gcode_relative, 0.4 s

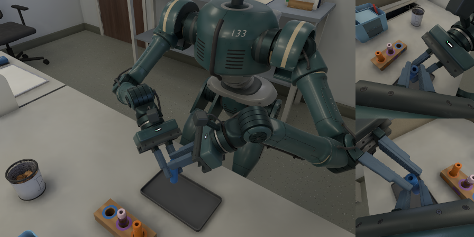R 517 114 864, 29 74 -61, 93 -36 1, 20. L 517 118 905, 39 -69 -61, -88 -48 -2, 19. Base. Camera 866 394 1377, -63 -48 -61, -60 80 0

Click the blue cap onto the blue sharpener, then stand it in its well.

T1 G91 G1 X-0.4 Y0.2 Z-1.0 A0.0 B0.0 C0.0 S0.0
T2 G91 G1 X0.7 Y0.5 Z0.6 A-0.1 B-0.1 C0.0 S0.0
